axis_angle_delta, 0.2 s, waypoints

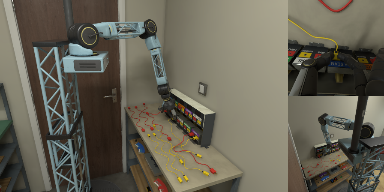R 683 243 66, 35 11 -93, -31 95 -1, 7, tips 0 -17 175, 30 125 157, 0 13 177, -30 126 155. Base. Camera 285 -1076 737, 11 93 -34, 99 -11 2

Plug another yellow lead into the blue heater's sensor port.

position: 1.1 0.3 -0.3; rotation: 0.49 -0.86 -0.13 0.5; gripper: 0.0; thumb: 0.0 2.2 -1.0; index: 0.0 0.0 0.0; middle: 0.0 -3.2 -1.7; ring: 0.0 0.0 0.0
base: 0.0 0.0 0.0
